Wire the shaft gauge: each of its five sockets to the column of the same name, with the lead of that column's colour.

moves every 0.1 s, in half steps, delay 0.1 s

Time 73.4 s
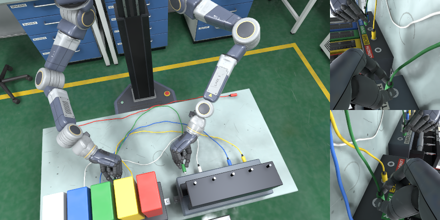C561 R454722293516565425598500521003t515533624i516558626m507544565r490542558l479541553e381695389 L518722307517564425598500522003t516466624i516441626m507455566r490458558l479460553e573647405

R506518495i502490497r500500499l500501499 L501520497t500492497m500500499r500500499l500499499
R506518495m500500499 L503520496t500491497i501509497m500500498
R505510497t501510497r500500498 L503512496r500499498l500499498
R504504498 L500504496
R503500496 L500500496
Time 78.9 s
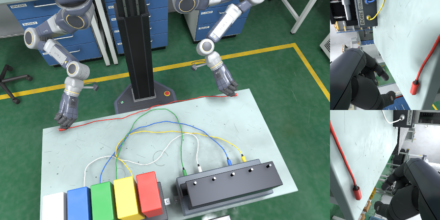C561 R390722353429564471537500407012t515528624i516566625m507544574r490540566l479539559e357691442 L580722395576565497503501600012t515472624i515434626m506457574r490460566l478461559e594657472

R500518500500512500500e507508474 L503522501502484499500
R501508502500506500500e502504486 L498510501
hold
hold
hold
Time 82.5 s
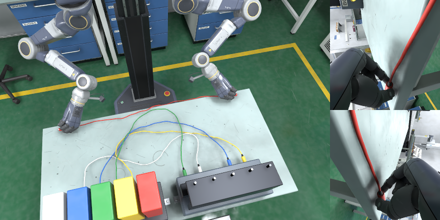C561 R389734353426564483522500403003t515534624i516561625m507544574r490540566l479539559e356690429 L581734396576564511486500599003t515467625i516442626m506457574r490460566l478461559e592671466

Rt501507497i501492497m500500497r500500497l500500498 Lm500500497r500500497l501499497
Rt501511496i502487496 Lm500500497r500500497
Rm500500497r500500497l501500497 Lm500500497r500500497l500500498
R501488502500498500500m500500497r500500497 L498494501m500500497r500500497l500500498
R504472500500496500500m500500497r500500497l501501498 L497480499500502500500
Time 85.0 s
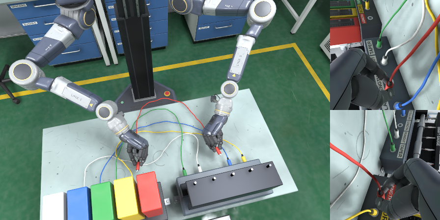C561 R476720308499565424600501499002t516535624i516559625m507546562r489543556l478542551e381661371 L552720323530564430592500540002t515466624i516442626m507455563r490457556l478459551e589646428

R527510466499472498500 L488508468500524500500t501494498i501506498m500500501r500501501l501500501
R517504476500480500500 L491504478500516500500m500500502
R511500490500488500500 L493500490500508500500r500501502l501500502
L497498499m500500502
hold
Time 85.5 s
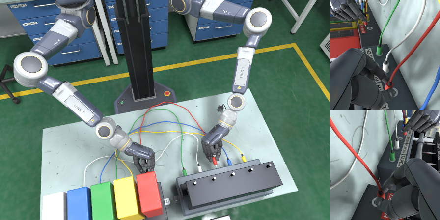C561 R484722300516564425598501522002t516535624i516559625m507546562r489543556l478542551e394645364 L549723314517564425598500522003t515466624i516442626m507456565r490458557l478459552e586649421

hold
hold
R498500501
hold
R496500502
hold
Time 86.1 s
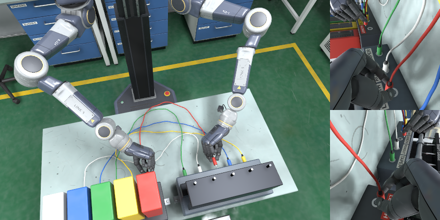C561 R484722300516564425598500522002t516535624i516559625m507546562r489543556l478542551e394645364 L549723314517564425598500522003t515466624i516442626m507456566r490458558l479459553e586650421

hold
hold
R502508499t500513496i502487495 L497508499t500492498i501508498
R505518497t501515495i503485494 L496518497t500491498i501509498m500500499
R505518497t501516495i503484494 L495518496i501509497m500500498r500499499l500500499
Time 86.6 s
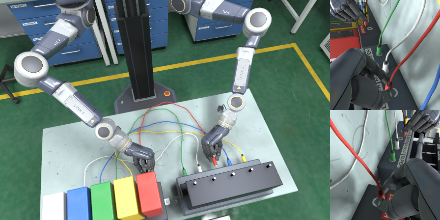C561 R484723300516564425598500522002t516535624i516559625m507546562r489543556l478542551e395646364 L549723314517564425598500522003t515466624i516442626m507456566r490458558l479459553e586650421

R503510496t501517494 L499512494r500499498
R501504497 L500504496
R500500496 L500500496
R499498494 L502496495
R501498493 L502496495
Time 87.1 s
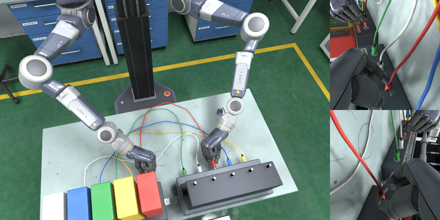C561 R485726298516564425598500522001t515536624i516559625m507545562r489543556l478542551e397648363 L548726312517564425598500522003t515466624i516442626m507455564r490457557l478459552e584653419

R499498494 L503498494
R497498490 L505498493t501489497i502510497m500500499l500499499
R496498488 L504498491t501487496i502511496
R496498488 L506498490t501486495i502513495
R496500488 Lt500484495i502515495
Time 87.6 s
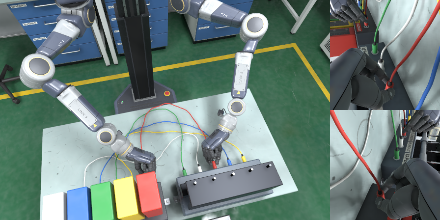C561 R485726297517564425598500522001t516536624i517559625m507545562r489543556l478542551e399646363 L549726311517564425598500522002t516466624i516443626m507455563r490457556l478458551e584653418

L503500494t500483494i503517494
Lt500481493i503519492
Li503519492
Rt501520492i503480491m500499501 Lt500478491i504523490
R495498491t503531485i506469484r500500501 L506498495t502467484i507533482
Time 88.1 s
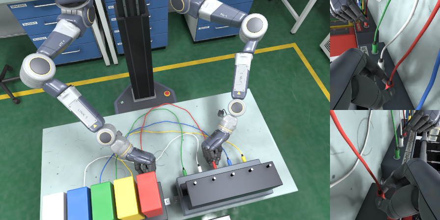C561 R485726296517564425598500522001t516536624i517559625m507545562r489543556l478542551e399646362 L549726311516565425598500522001t516465624i516443626m507455563r490457556l478458551e583654418

R494498489t503534482i506467481 L508498494t503464481i508536479
R495498487t503535482i507467481 L509500491t503464481i506537478
R493498483t503534482i507466481r500500499 L511500487
R492500477m500501499 L512498485i508537478
R492500472 L515500481
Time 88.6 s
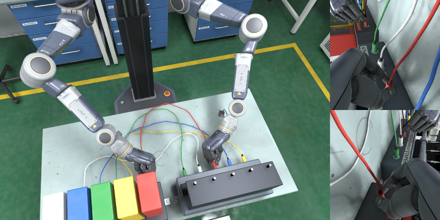C561 R485726296517565426597500523000t517537623i516558625m507544563r490543556l478542551e400646362 L549726310516565425598500521000t517464624i516442626m507455563r490457556l478458551e583654417

R492500468 L518500477
R490502464 L518500475
L517502480
hold
R491502473
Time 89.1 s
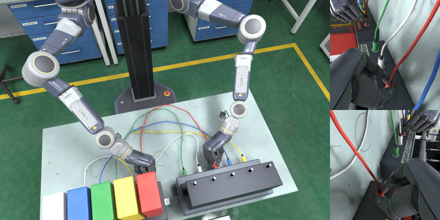C561 R485726294518565426597500523000t518538623i516559625m507545562r490543556l478542551e403644362 L550726309515565426598501520000t517464624i516442626m507455563r490457556l478458551e582654416

hold
hold
Le499514498
hold
Le501524506
Le501530506
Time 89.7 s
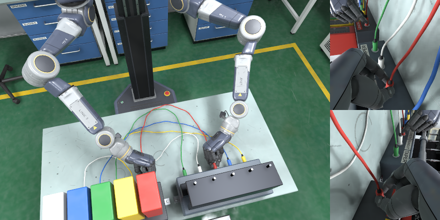C561 R485726294518565426597499523000t518538623i516559625m507545562r490543556l478542551e403644362 L550726309515565426598501520000t517464624i516443626m507455563r490457556l478458551e582656416

R493502481t500518493i503481493 L511500487t501481493i503521492
R498500496t499500500i500499500 L504498498t499500500i500501500e506510512
R502500504t500499500i500501500 L499498503t500501500i500499500
Rt500498500i500502500 L498498501t500502500i500498500
R498490505t500498500i500503500 L498488505t500503499i500497499
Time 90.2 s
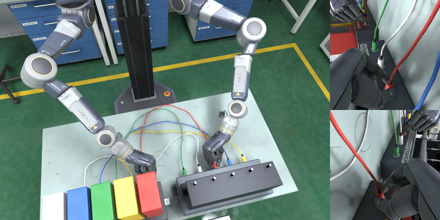C561 R485726294516564425598500522003t518535624i516560625m507545562r490543556l478542551e401645362 L550726309517565425598500522004t517466624i516441626m507455563r490457556l478458551e584660419

R496472513t499495500i499505500m500500502r500499502l500499501 L496472513t500506499i500493499m500500502r500501502l500501501
R495456525t498494500m500498507r501497503l500500503 L492456524t499505500m500503504r500502504l501502505
R492448536i499502500m500498507r500498506l500499503 L492448536i499496500m500501507r500501503l500501503
R487446552t498497501m499499504r500499504l501498506 L487444552t499501501m500500506r500501507l501501505
R482448573m499500502 L483446572m500500503r500501505l501501504
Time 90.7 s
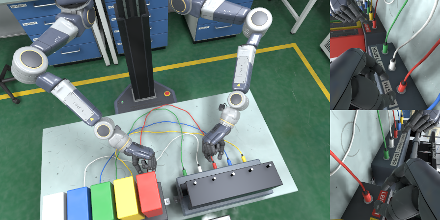C561 R484716300516564425598500522011t517529624i515566625m507543569r490540560l478541554e396640364 L549716315517564425597500522012t516472624i515433625m507457569r490459560l478459554e587651423

R480450583m500500502r500500502l500500503 L480448583i500501500m500500502r500501505
R480452583t499500500m500500502r500500502l500500502 L480452583m499500502l500500502
R483462567m500500502r500500502 L483462567l500500501
R489474544m500500502r500500502 L489476544m500500502l500500501
R496488522m500500502r500500502l501500501 L496488522
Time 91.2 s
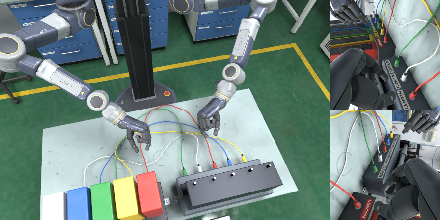C561 R479704320516564425598500522012t515528624i515566625m506543571r490540564l478539559e380635372 L544704335517564425597500522012t515472624i515434625m506457572r490460566l479461559e592635438

R500496509m500500502r500500502 L497496508m500499502
hold
Rm500501501 L498498501
hold
hold
hold
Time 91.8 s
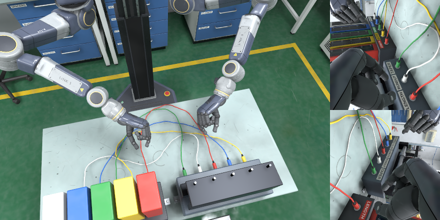C561 R479703321516564425598500522012t515528624i515566625m507544574r490540566l479539560e379635373 L544703336517564425598500522012t515472624i515434625m506456574r490460566l478461559e592633440

hold
hold
hold
hold
hold
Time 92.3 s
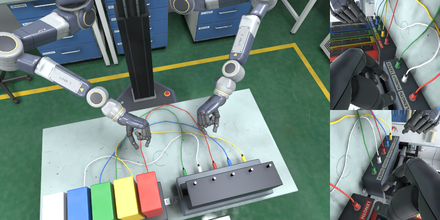C561 R479703321516564425598500522012t515528624i515566625m507544574r490540566l479539560e379635373 L544703336517564425598500522012t515472624i515434625m506456574r490460566l478461559e592633440

hold
hold
hold
hold
hold
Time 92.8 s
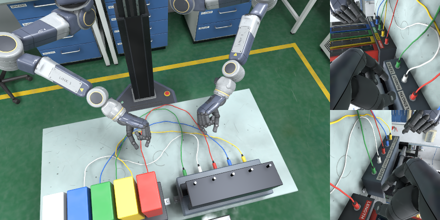C561 R479703321516564425598500522012t515528624i515566625m507544574r490540566l479539560e379635373 L544703336517564425598500522012t515472624i515434625m506456574r490460566l478461559e592633440

done
